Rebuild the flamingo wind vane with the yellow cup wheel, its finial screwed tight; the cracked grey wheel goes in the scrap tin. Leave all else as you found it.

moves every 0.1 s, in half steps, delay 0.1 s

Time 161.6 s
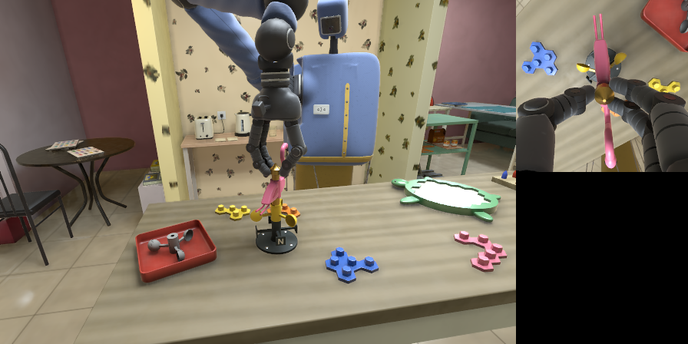C520 R510550395501600500421500562015t500481676i515519678m485519678e450434485

R501496502500600500500e483528488
R500496500500600500500
R501496502500600500500e487526491
R501496502499600498500
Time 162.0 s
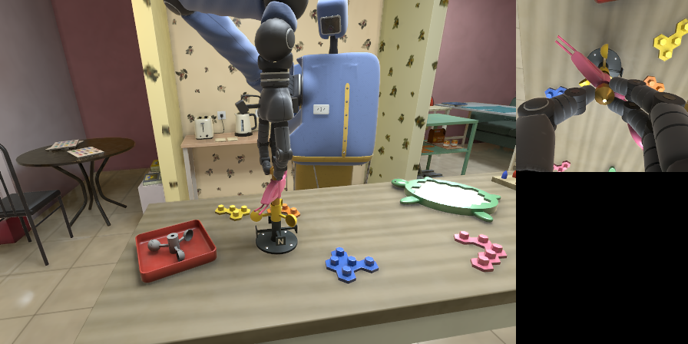C520 R510550395500600500483500599015t500481676i515519678m485519678e447439483

R501496502499600498500e485526491
R501496502500600500500
R502496504500600500500
R502496504498600501500e490522492
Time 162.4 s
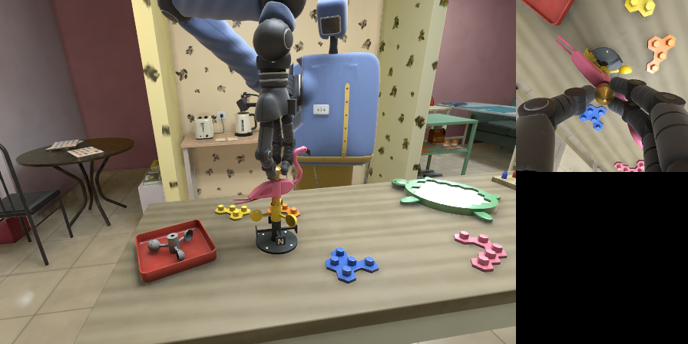C520 R509550395500600500553500585015t500481676i515519678m485519678e444444482

R502496504500600500500
R502496504500600500500e492520493
R502496504500600500500
R504496505498600501500e492520493
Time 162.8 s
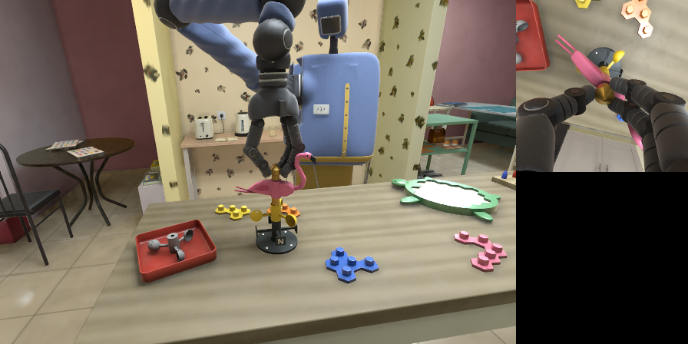C520 R509550395500600500596500528015t500481676i515519678m485519678e442448481

R504496505500598500500e502498499
R503496503500596500500e506488504
R504496505500594500500
R503496503498592501500e493514494
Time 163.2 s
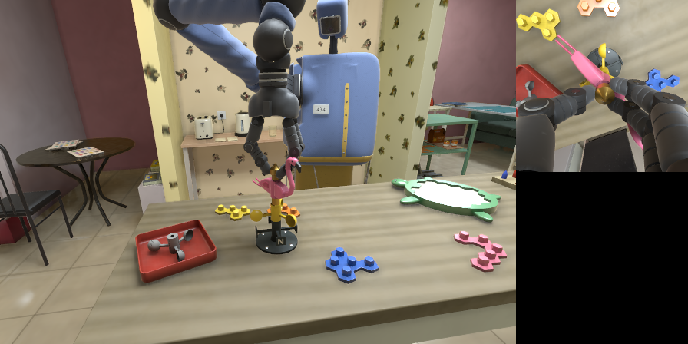C520 R509550396500600500591500458015t500481676i515519678m485519678e441449481

R503496503500592500500e496510495
R505496502500594500500e501502497
R505496502500596500500
R505496502500598500500e500500500
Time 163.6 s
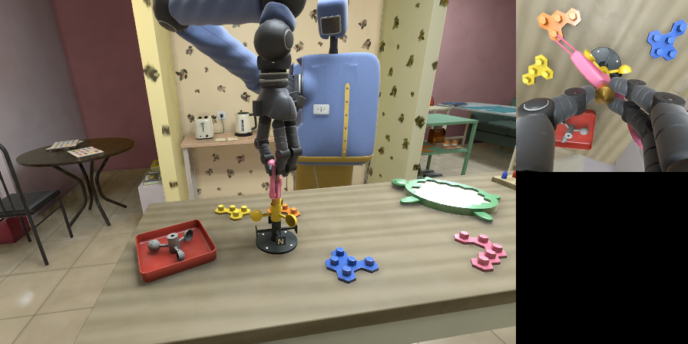C520 R509550396500600500544500410015t500481677i515519678m485519678e441450480

R505496502500596500500e506486504
R505496502498592501500
R505496502498562501500e497506499
R503496501500526500500
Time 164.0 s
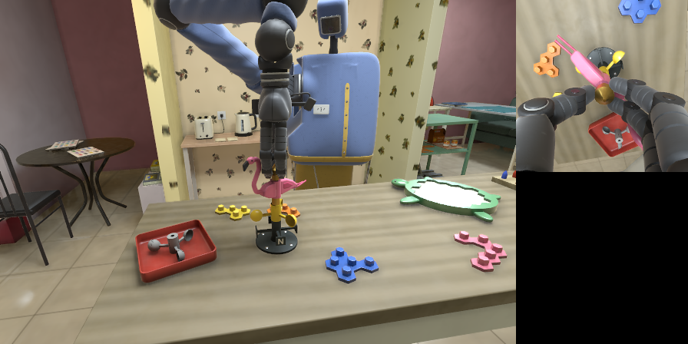C520 R510550396500600500477500403015t500481677i515519678m485518678e441449480

hold
R503496501500500500500
Rt500513495i500491497m500490496
Rt500506498i500496499m500496499e501496502
